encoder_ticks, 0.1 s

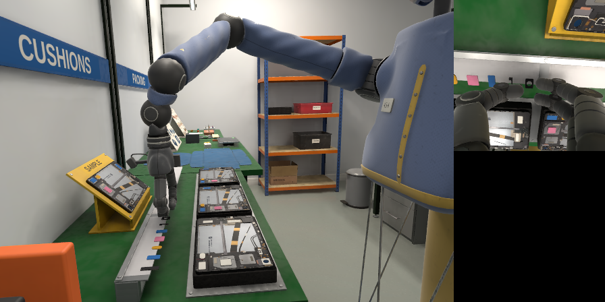R joints 112 10 -124 90 -61 23 -102, 810 25 866, -2 0 -100, 1 -100 0, 19, tips 0 -21 158, 15 20 160, -15 20 161. Torso joints 601. Base. Camera 692 769 1163, -7 -98 -18, -100 7 -3
3327,2167,642,3073,1352,2310,889,19,0,-21,158,15,20,160,-15,20,161,601,0,0,2048

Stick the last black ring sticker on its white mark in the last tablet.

3320,2166,641,3071,1355,2304,891,18,0,-21,158,15,20,160,-15,20,160,601,0,0,2048
